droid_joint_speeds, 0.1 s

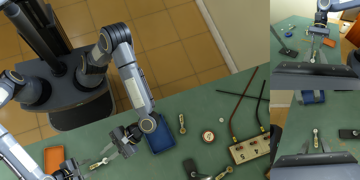R joints -26 43 -5 70 25 69 94, 511 82 64, -12 61 -78, 98 18 0, 40. L joints -5 13 -18 93 48 71 79, 492 163 154, 28 -83 -49, -95 -32 0, 23. Torso joints 298. Base. Camera 549 260 1109, -28 8 -96, 27 96 0

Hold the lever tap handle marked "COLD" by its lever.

[0.00, 0.00, 0.00, 0.00, 0.00, 0.00, 0.00, 0.64, 0.00, 0.00, 0.00, 0.00, 0.00, 0.00, 0.00, 0.79, 0.000, 0.000, 0.000, 0.00]
